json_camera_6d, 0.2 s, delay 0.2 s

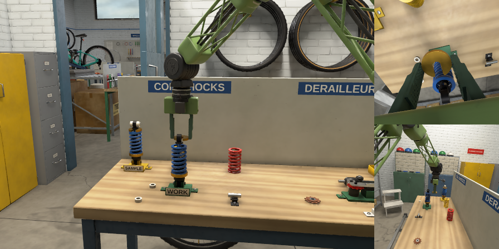R -20 45 1033, -1 98 21, 99 3 -10, 50. Base. Camera 429, 0 -98 -21
{"arm": {"position": [-0.020, 0.045, 1.033], "rotation": [0.105, -0.212, 0.972, 0.994, 0.031, -0.100], "gripper": 0.050}, "base": [0.000, 0.000, 0.000]}

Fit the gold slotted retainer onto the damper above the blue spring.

{"arm": {"position": [-0.020, 0.049, 1.026], "rotation": [0.104, -0.209, 0.972, 0.995, 0.029, -0.100], "gripper": 0.040}, "base": [0.000, 0.000, 0.000]}
